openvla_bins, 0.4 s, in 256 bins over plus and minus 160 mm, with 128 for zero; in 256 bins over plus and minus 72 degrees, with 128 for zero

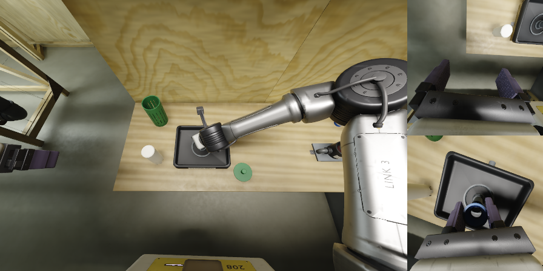R -8 8 581, -23 2 97, 87 -44 21, 41. L -404 50 314, 4 19 98, 99 10 -6, 94. Base. Head 2 66. Camera 714, 0 -41 -91

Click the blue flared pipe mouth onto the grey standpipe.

128 126 128 128 128 128 77 128 128 128 128 128 128 255 128 128 128 128 128
